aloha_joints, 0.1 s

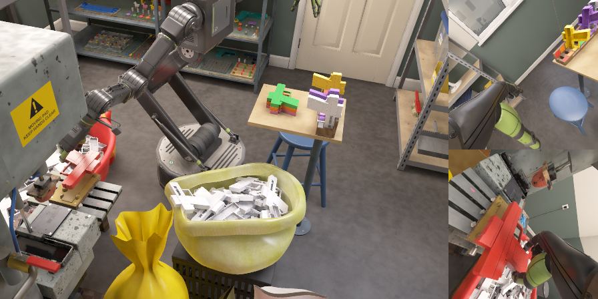R joints -18 53 79 66 -4 -84 7, -2 -848 76, -44 2 -90, -3 -100 -1, 28, tips 16 17 125, 16 75 125, 6 45 63, -10 43 55, -22 42 51. L joints 90 89 -60 132 85 -85 42, 364 338 262, 0 0 -100, -100 0 0, 96, tips 15 12 123, 21 -106 124, 4 -106 125, -13 -107 122, -28 -104 102. Torso joints 333. Base. Camera 899 -1493 975, -34 68 -65, 88 48 4
[1.570, 1.557, -1.047, 2.295, 1.483, -1.485, 0.740, 1.00, 0.015, 0.012, 0.123, 0.021, -0.106, 0.124, 0.004, -0.106, 0.125, -0.013, -0.107, 0.122, -0.028, -0.104, 0.102, -0.316, 0.920, 1.377, 1.155, -0.067, -1.464, 0.126, 0.29, 0.016, 0.017, 0.125, 0.016, 0.075, 0.125, 0.006, 0.045, 0.063, -0.010, 0.043, 0.055, -0.022, 0.042, 0.051, 0.333, 0.000, 0.000, 0.000]

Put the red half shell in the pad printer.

[1.570, 1.558, -1.047, 2.296, 1.484, -1.485, 0.740, 1.00, 0.015, 0.012, 0.123, 0.021, -0.106, 0.124, 0.004, -0.106, 0.125, -0.013, -0.107, 0.122, -0.028, -0.104, 0.102, -0.306, 0.927, 1.363, 1.123, -0.067, -1.436, 0.130, 0.14, 0.017, 0.040, 0.120, 0.018, 0.052, 0.119, 0.006, 0.045, 0.063, -0.010, 0.043, 0.055, -0.022, 0.042, 0.051, 0.333, 0.000, 0.000, 0.000]
